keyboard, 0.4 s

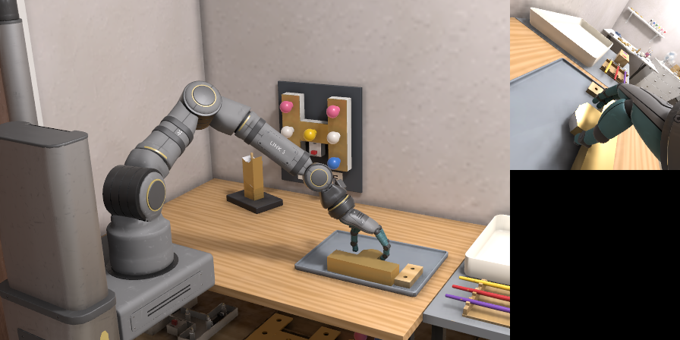R 231 709 1471, 12 98 17, 82 0 -57, 61, tips 12 2 105, 18 77 106, 4 75 105. Base. Camera 759, -2 32 95, 100 5 0

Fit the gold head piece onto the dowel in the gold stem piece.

> d2 f13 w3 x10 thumb 0 6 0 index 0 -6 0 middle 0 -8 0
